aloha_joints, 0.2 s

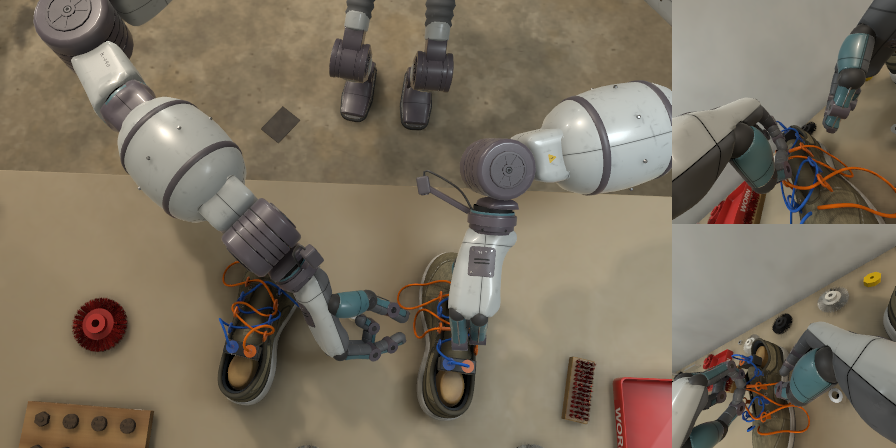R joints 125 38 -86 92 -86 38 -94, 873 66 104, -16 89 -43, 92 -1 -38, 3, tips 21 41 153, 24 75 155, 9 55 93. L joints 132 49 -91 115 29 -74 71, 866 171 116, 47 16 -87, -88 6 -47, 0, tips 24 -49 133, 29 -65 136, 9 -56 78. Torso joints 240. Base. Camera 980 5 1023, -27 -6 -96, -16 99 -1
[2.308, 0.862, -1.589, 2.013, 0.502, -1.287, 1.234, 0.00, 0.024, -0.049, 0.133, 0.029, -0.065, 0.136, 0.009, -0.056, 0.078, 2.183, 0.657, -1.493, 1.606, -1.505, 0.662, -1.643, 0.03, 0.021, 0.041, 0.153, 0.024, 0.075, 0.155, 0.009, 0.055, 0.093, 0.240, 0.000, 0.000, 0.000]

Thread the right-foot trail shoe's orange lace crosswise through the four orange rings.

[2.314, 0.872, -1.582, 2.017, 0.514, -1.286, 1.223, 0.00, 0.026, -0.057, 0.128, 0.029, -0.057, 0.132, 0.009, -0.056, 0.078, 2.183, 0.657, -1.493, 1.606, -1.505, 0.662, -1.642, 0.03, 0.022, 0.041, 0.153, 0.023, 0.076, 0.155, 0.009, 0.054, 0.092, 0.240, 0.000, 0.000, 0.000]
